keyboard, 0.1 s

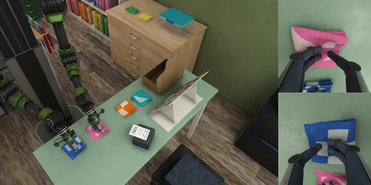R -374 1185 539, 14 98 -11, -71 17 68, 12, tips 0 -15 145, 12 14 146, -12 14 146. L -244 1182 667, 11 99 -13, 69 -17 -71, 12, tips 0 15 145, 12 -14 147, -12 -14 147. Base. Camera 1204, 2 77 64, 100 -2 0

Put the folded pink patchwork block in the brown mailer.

R> a2 w3 thumb 0 2 0 middle 0 -1 0 L> a3 w2 x1
